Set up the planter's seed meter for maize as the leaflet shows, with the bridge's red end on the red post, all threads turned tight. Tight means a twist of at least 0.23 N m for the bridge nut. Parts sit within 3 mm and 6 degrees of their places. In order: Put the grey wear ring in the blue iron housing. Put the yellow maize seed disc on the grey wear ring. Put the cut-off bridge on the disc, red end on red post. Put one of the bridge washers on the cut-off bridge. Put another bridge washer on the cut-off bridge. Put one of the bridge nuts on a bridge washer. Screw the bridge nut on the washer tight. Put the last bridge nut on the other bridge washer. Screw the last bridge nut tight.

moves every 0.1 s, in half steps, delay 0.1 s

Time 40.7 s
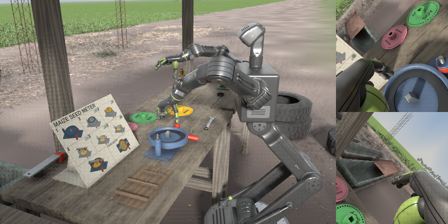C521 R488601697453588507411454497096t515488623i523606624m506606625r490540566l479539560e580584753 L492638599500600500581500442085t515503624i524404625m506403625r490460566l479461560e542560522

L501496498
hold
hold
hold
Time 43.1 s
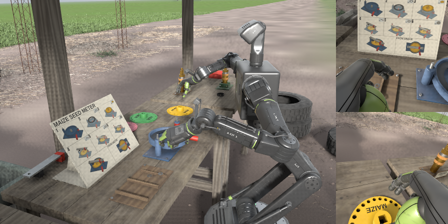C521 R513646729458591496464488593065t515507624i524587626m506587625r490540566l478539560e598597758 L500642538496581558600500506085t515503624i523404625m506403625r490460566l479461560e596625495

R520554515480526502500 L498498499500500500500
R517548512483522501500
R509528505491514501500
hold
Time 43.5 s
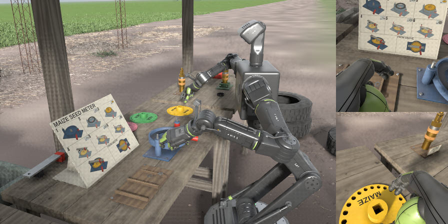C521 R517657731456589492482500598065t515507624i524587626m506587625r490540566l478539560e600598758 L500642538496581559600500506085t515503624i523404625m506403625r490460566l479461560e596626495

hold
R500498500
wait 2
L499498502
L497498503
hold
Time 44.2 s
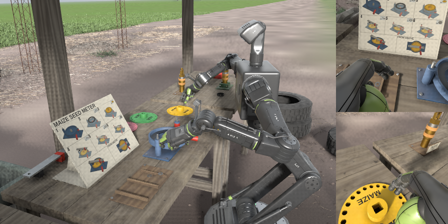C521 R517658731456589493483500599065t515507624i524587626m506587625r490540566l478539560e599599758 L499642538496581559600500506085t515503624i523404625m506403625r490460566l479461560e596626495

hold
hold
R491518501
R482538502
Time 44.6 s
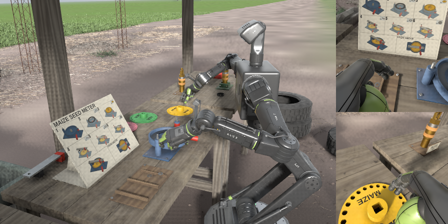C521 R517658731456589493483500599065t515507624i524587626m506587625r490540566l478539560e599599758 L499642538496581559600500506085t515503624i523404625m506403625r490460566l479461560e596625495

R478542501
R479538499e463500498
R482534498
R484528499
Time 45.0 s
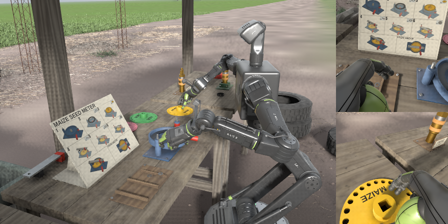C521 R513667731456589493483500599065t515507624i524587626m506587625r490540566l478539560e592599757 L499642538496581559600500506085t515503624i523404625m506403625r490460566l479461560e596625495

R494518500
hold
hold
Rt500506500i500495500m500494500
Rt500512500i500489500m500488500
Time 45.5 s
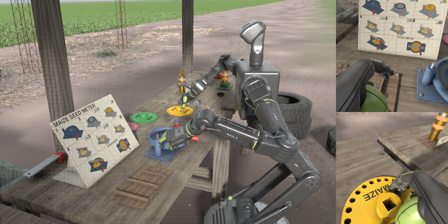C521 R511670731456589493483500599065t515507624i524587626m506587625r490540566l478539560e589600757 L499642538496581559600500506085t515503624i523404625m506403625r490460566l479461560e596625495

Rt500512500i500489500m500488500
Rt500501500i500497500m500497500
Rt500508499i499496499m500496499r500500499l501500499
R500500500t501522495i499490498m500490497r500500497l501500497
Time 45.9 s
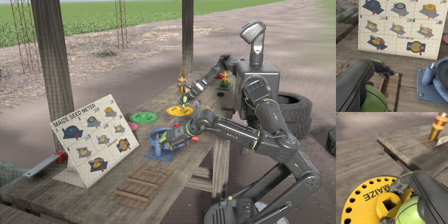C521 R511670731456589493483500599046t515516625i524577626m506577625r490540566l478539560e589600757 L499642538496581559600500506085t515503624i523404625m506403625r490460566l479461560e596625495

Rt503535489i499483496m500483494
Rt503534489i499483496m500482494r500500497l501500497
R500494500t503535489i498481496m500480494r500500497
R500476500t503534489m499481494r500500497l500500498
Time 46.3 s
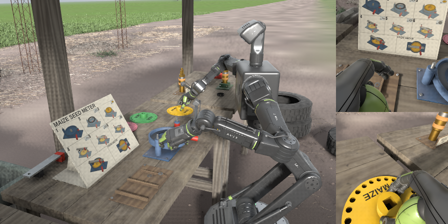C521 R511670731456589493483500599040t515520624i524575625m506575625r490540563l479539556e589600756 L499642538496581559600500506085t515503624i523404625m506403625r490460566l479461560e596625495

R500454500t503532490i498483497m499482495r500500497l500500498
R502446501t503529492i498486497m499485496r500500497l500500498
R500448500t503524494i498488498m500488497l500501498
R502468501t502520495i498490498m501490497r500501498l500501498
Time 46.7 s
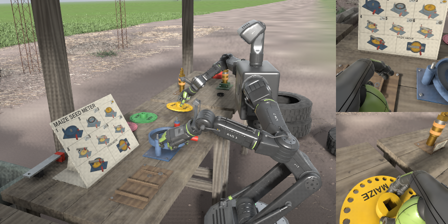C521 R511662731456589493483500599040t515519624i524575625m505574625r490540559l479540554e592599757 L499642538496581559600500506085t515503624i523404625m506403625r490460566l479461560e596625495

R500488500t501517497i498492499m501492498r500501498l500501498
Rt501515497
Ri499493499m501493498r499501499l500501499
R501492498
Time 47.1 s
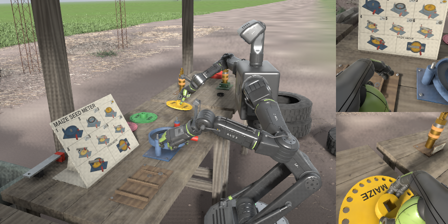C521 R511659731456589493483500599041t516519624i524575626m506574625r490541557l478541551e593598757 L499642538496581559600500506085t515503624i523404625m506403625r490460566l479461560e596625495

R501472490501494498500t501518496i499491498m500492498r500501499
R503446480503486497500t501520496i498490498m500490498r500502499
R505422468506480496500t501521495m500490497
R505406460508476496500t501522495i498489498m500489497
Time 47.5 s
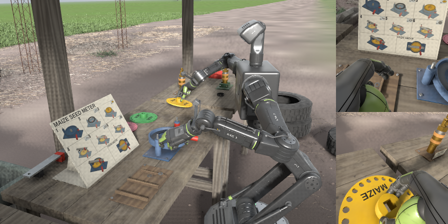C521 R512652728458590491477499597040t515519624i524575625m506574625r490542556l478542551e594597757 L499642538496581559600500506085t515503624i523404625m506403625r490460566l479461560e596625495

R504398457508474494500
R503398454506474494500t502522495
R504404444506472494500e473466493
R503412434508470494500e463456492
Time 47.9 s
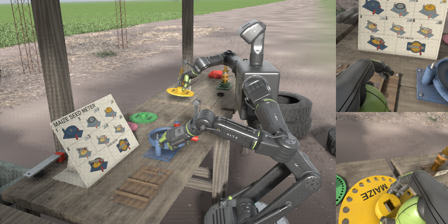C521 R513630718463592488458495591040t515519624i524575625m505574625r490543556l478542551e593594757 L499642538496581559600500506085t515503624i523404625m506403625r490460566l479461560e596625495

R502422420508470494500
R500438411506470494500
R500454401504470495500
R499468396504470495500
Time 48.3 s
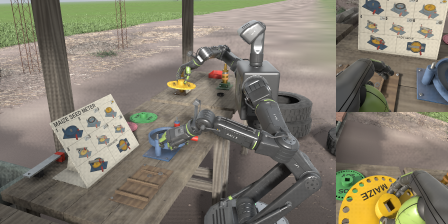C521 R513615700470595486439492579040t515519624i524575625m505574625r490543556l478542551e582584754 L499642538496581559600500506085t515503624i523404625m506403625r490460566l479461560e596626495

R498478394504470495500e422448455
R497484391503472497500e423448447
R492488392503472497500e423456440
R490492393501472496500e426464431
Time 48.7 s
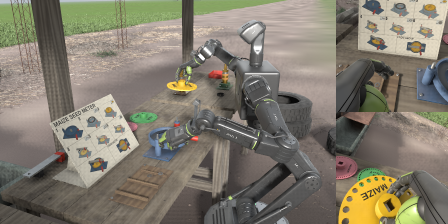C521 R513611676477596484423492563040t515519624i524575625m505574625r490543556l478542551e565573744 L499642538496581559600500506085t515503624i523404625m506403625r490460566l479461560e596625495

R485494394501472496500e431470430
R481498394501472496500e433480429
R474502394501470498500e440488429
R471504397499470497500e446496429
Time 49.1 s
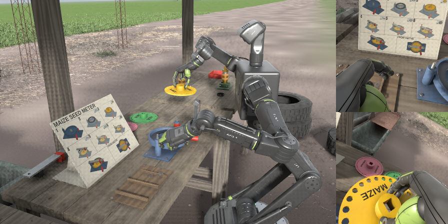C521 R509611653484597482411494545040t515519624i524575625m505574625r490543556l478542551e549566729 L499642538496581559600500506085t515503624i523404625m506403625r490460566l479461560e596625495

R468508401499472497500e450502430
R466510402498472499500e454506430
R466516402498472499500e457514433
R466522406499472497500e461520434
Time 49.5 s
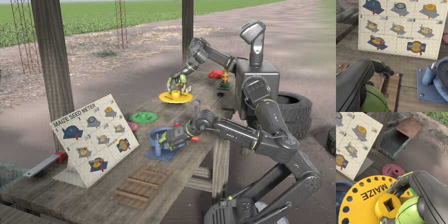C521 R502613630490597479403495525040t515519624i524575625m505574625r490543556l478542551e537566713 L499642538496581559600500506085t515503624i523404625m506403625r490460566l479461560e596625495

R470530420498472499500e468524445
R474538434498474499500
R481546451498478499500
R484550461497480501500
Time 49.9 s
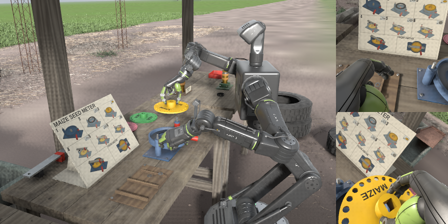C521 R496621612496597477400498505040t515519624i524575625m505574625r490543556l478542551e530571700 L499642538496581559600500506085t515503624i523404625m506403625r490460566l479461560e596625495

R487554470496482501500
R490556473496482501500
R491558476497484501500
R491558476498484499500e490536486
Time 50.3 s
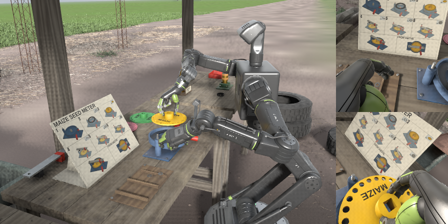C521 R493634605500597475400498491040t515519624i524575625m505574625r490543556l478542551e526580697 L499642538496581559600500506085t515503624i523404625m506403625r490460566l479461560e596625495

R492554478498484499500t501522495e492532487
R495544484498486499500e493532489
R498524493e496518492
hold
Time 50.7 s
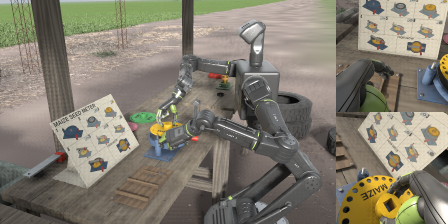C521 R491645600504597474402499481040t515519624i524575625m505574625r490543556l478542551e524588694 L499642538496581559600500506085t515503624i523404625m506403625r490460566l479461560e596625495

R501496503499500502500
hold
hold
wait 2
R503494503
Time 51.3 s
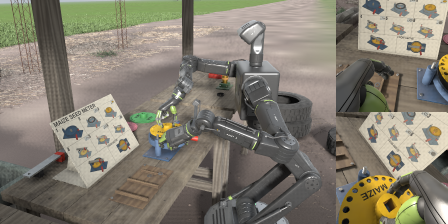C521 R491646600503597474402498481040t515519624i524575625m505574625r490543556l478542551e524589694 L499642538496581559600500506085t515503624i523404625m506403625r490460566l479461560e596625495

hold
hold
hold
R505496510502502501500
R507496517
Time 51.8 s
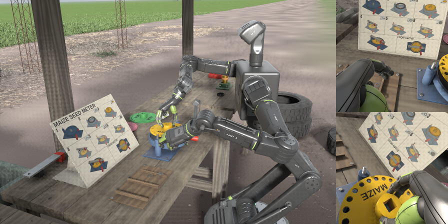C521 R491645601503597474402498481040t515519624i524575625m505574625r490543556l478542551e524588694 L499642538496581559600500506085t515503624i523404625m506403625r490460566l479461560e596625495

R506498515502502501500
hold
hold
R502496501
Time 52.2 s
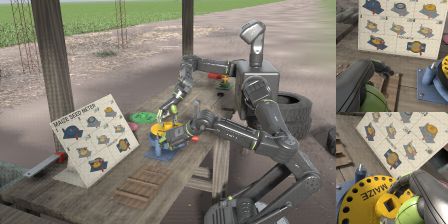C521 R492646603502597475402498482040t515519624i524575625m505574625r490543556l478542551e525588695 L499642538496581559600500506085t515503624i523404625m506403625r490460566l479461560e596625495

R502498501
R502510501
R502522501
R501528503
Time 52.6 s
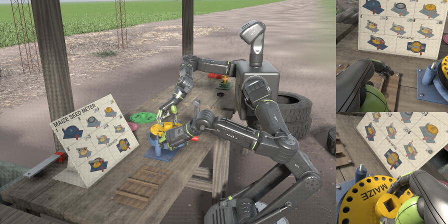C521 R492647603502597475402498482040t515519624i524575625m505574625r490543556l478542551e525589695 L499642538496581559600500506085t515503624i523404625m506403625r490460566l479461560e596625495

R501526503
R502526501
R502524501
R501516503
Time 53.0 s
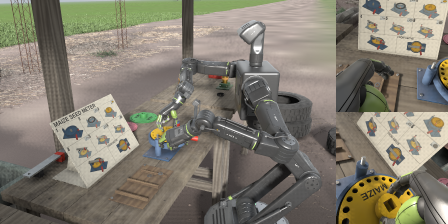C521 R491653603503597476402498482040t515519624i524575625m505574625r490543556l478542551e524593695 L499642538496581559600500506085t515503624i523404625m506403625r490460566l479461560e596625495

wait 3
R504498501t500511498i499495499m501495499
Rt500501500i500500501m500499500
Rt500498500i500502500m500502500
R502498501502498501500t500496500i500504500m500504500
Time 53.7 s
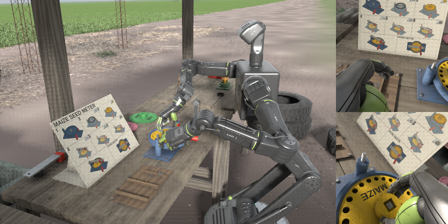C521 R491655603502597475402498482043t515518624i524576626m505575625r490543556l478542551e524595695 L499642538496581559600500506085t515503624i523404625m506403625r490460566l479461560e596625495

Rt500491500i500509499m500509500r500499502l500499501e499490496
Rm500509500r500497503l500499503
Rt500495500i500504500m501505500r500498506l500499503
R503498503r500499504l501499506
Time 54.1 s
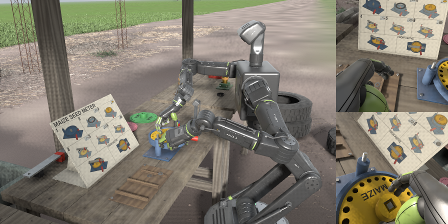C521 R491655602503597476402498481060t515510624i524584625m506584625r490541558l478541553e524593694 L499642538496581559600500506085t515503624i523404625m506403625r490460566l479461560e596626495

hold
Rr500500502l500500503
Rr500500502l500500502
Rr500500502
Rr500500502
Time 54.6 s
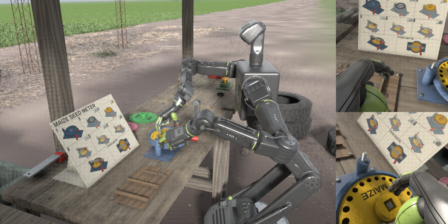C521 R491655603502597476402498481060t515509624i524584626m506585625r490540563l478540559e524593694 L499642538496581559600500506085t515503624i523404625m506403625r490460566l479461560e596626495

R501484504r500500502l501499501
R501460509r500500502
R505444523501504503500
R508442545506508508500
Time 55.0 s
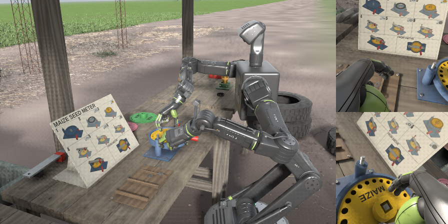C521 R491650604502597476402498482060t515509624i524584626m506585625r490540566l479539560e524592695 L499642538496581559600500506085t515503624i523404625m506403625r490460566l479461560e596626495

R510450569513512513500e516454535
R511460586516516514500e520452541
R513466593516518516500e524462548
R514470597512518515500e529472558
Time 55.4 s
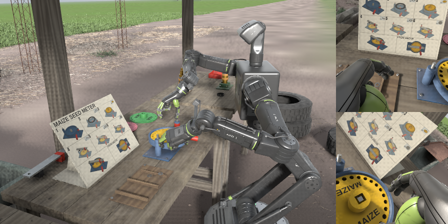C521 R493641619491599486401490491060t515509624i524584626m506585625r490540566l479539560e528582703 L499642538496581559600500506085t515503624i523404625m506403625r490460566l479461560e596625495

R513470599506516513500e536476563
R512470601504516514500
R515470600504516514500
R515472600502518511500
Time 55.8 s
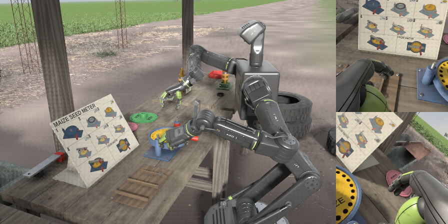C521 R495634641479597492402479503060t515509624i524584626m506585625r490540566l479539560e536577718 L499642538496581559600500506085t515503624i523404625m506403625r490460566l479461560e596625495

R513470599502518511500e557492568
R513472599502516511500e564494566
R513474599504516514500e568504567
R512478601504518514500e570512562
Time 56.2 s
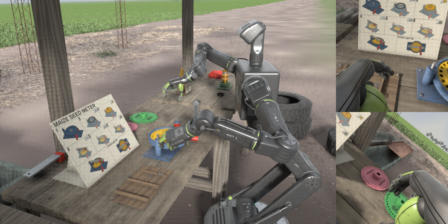C521 R497628662469595497406470514060t515509624i524584626m506585625r490540566l479539560e548577733 L499642538496581559600500506085t515503624i523404625m506403625r490460566l479461560e596626495

R512480601503518509500e577514560
R512480601503518505500e581516555
R510482601504516501500e583516547
R510486602505516497500
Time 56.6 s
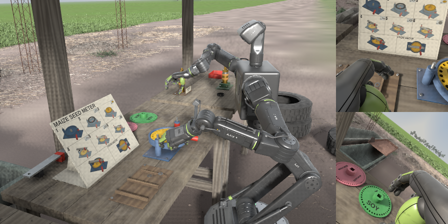C521 R499624684463593503410464526060t515509624i524584626m506585625r490540566l479539560e565580747 L499642538496581559600500506085t515503624i523404625m506403625r490460566l479461560e596625495

R510488602506518496500
R508490600503518497500
R510492602503518497500
R510492602505518497500
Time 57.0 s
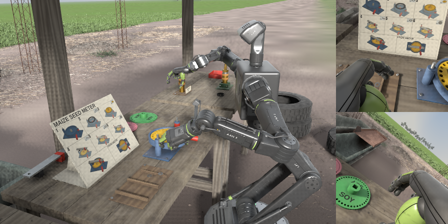C521 R501622706466594510414465536060t515509624i524584626m506585625r490540566l479539560e583585754 L499642538496581559600500506085t515503624i523404625m506403625r490460566l479461560e596626495

R510496602506518496500
R508504600504518495500
R509514598506516502500
R510526594510516514500
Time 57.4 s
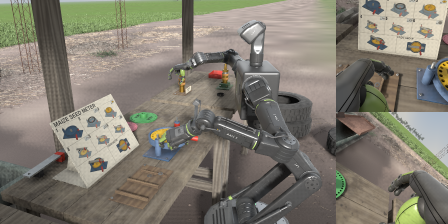C521 R503622729471594517418466546060t515509624i524584626m506585625r490540566l479539560e596592757 L499642538496581559600500506085t515503624i523404625m506403625r490460566l479461560e596626495

R510532582511514518500
R509532562509512516500
R506522538505508510500
hold
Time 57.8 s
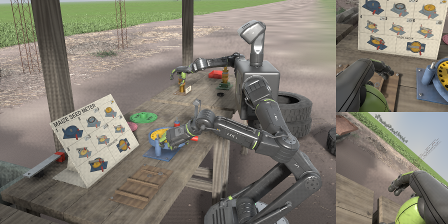C521 R505629745463589527427454551060t515509624i524584626m506585625r490540566l479539560e608598757 L499642538496581559600500506085t515503624i523404625m506403625r490460566l479461560e596625495

R499500502
hold
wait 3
R496500499
hold
